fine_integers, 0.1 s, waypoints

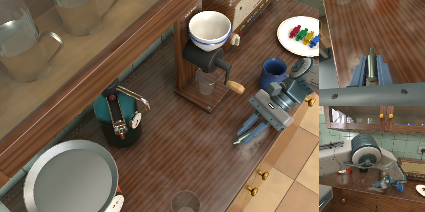R 435 380 896, -78 26 -57, 31 95 0, 17. Camera -23 233 1742, 39 39 -84, 63 -78 -7
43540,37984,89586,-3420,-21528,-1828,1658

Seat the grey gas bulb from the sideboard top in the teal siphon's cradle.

42721,37378,94726,-3421,-21532,-1821,0
